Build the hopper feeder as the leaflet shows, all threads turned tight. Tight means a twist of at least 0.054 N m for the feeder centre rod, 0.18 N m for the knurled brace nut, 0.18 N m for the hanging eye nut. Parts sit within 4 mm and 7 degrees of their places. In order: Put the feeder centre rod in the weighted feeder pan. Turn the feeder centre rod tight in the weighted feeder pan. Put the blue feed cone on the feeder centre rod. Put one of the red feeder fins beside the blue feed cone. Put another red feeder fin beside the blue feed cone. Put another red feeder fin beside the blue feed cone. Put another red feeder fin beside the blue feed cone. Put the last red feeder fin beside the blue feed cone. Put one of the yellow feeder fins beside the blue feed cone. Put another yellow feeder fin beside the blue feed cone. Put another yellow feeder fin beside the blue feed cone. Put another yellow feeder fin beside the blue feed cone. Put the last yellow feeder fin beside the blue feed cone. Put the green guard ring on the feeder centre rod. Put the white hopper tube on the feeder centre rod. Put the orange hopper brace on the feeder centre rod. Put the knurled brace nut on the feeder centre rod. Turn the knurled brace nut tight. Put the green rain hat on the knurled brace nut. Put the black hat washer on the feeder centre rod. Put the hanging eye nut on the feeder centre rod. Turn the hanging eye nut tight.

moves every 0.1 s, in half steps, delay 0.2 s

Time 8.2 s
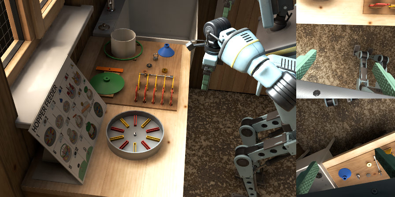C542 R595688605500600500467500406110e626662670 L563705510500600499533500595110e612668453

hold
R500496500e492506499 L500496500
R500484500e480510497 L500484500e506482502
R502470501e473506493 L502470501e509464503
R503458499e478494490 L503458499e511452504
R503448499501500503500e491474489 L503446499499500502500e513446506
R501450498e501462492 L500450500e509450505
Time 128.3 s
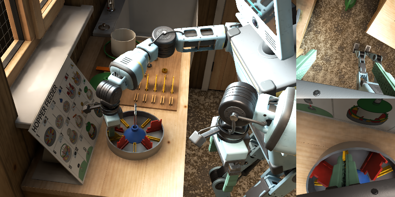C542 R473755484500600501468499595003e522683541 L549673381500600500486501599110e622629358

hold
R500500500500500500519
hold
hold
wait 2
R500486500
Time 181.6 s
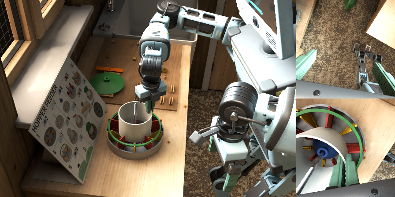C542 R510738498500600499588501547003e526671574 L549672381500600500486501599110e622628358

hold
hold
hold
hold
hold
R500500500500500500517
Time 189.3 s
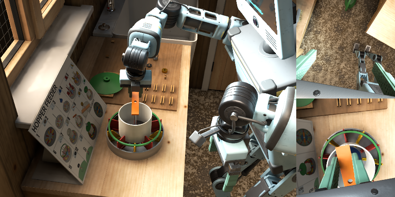C542 R496720501499597526600500501025e524661559 L549672381500600500486501599110e622628358

R500512500
R500510500
R500512500
R500512500
R500512500
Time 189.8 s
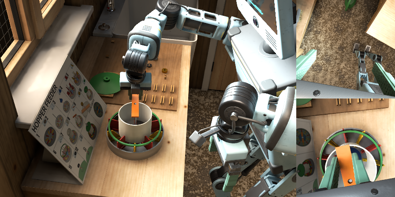C542 R496723501499597526600500501025e524663559 L549672381500600500486501599110e622628358

R500510500
R500512500
R500512500
R500512500
R500510500
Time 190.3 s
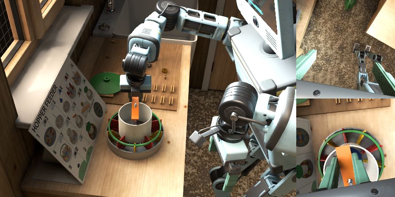C542 R496726501499597526600500501025e524665559 L549672381500600500486501599110e622628358

R500512500
R500512500
R500512500
R500510500
R500510500
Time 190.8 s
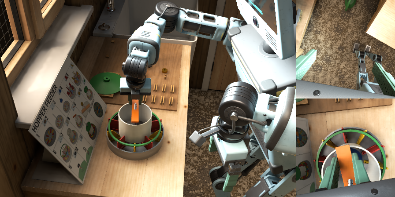C542 R496729501499597526600500501025e523667559 L549672381500600500486501599110e622628358

R500510500
R500512500
R500512500
R498512499
R498512499
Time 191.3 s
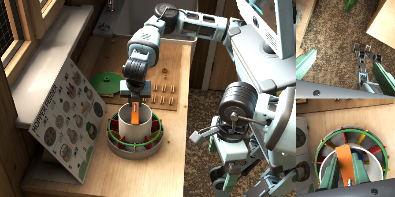C542 R496732502499597526600500501025e523668559 L549672381500600500486501599110e622628358

R500510500
R500500500
hold
hold
hold
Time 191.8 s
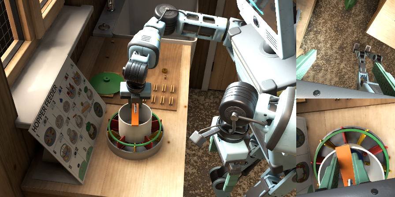C542 R496733501499597526600501501025e523669559 L549673381500600500486501599110e622628358

hold
hold
R500500500500500500511
hold
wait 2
R500496500
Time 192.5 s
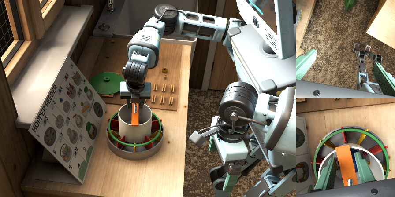C542 R496733501499597526600500501036e523669559 L549672381500600500486501599110e622628358

R500478500
R499454502
R502432511498498499500
R511426529498496499503
R524462567496492499500e522478579
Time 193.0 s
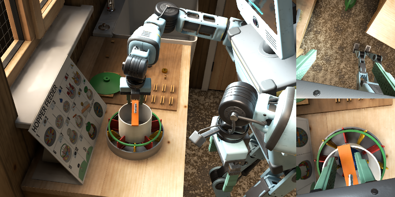C542 R496727502499597526600500502036e523667559 L549672381500600500486501599110e622628358

R535510603492486499503e534502619
R541536622492484499500e547520636
R543536624492482499500e560528634
R544536620492482497500e573530628
R545536618491484497504e586530620
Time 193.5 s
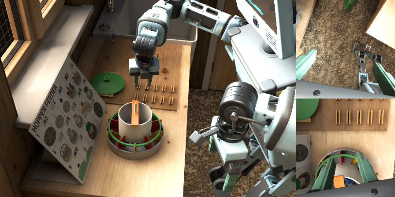C542 R504724525497598520599501513041e531664583 L549672381500600500486500599110e622628358

R544536620491484497500e601530614
R543538622492482497500e612534605
R543536622492482497500e621532591
R543536622492484497504
R543536622492484497500
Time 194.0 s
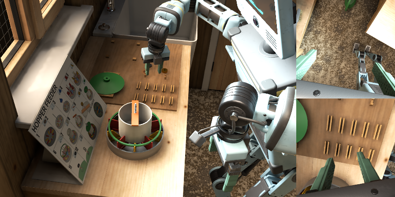C542 R515734558496599510596500529045e555673615 L549672381500600500486500599110e622628358

R542534620492484497500
R544538620493484496500
R541540611493484496503
R530548586495488496500
R519556555498492499500
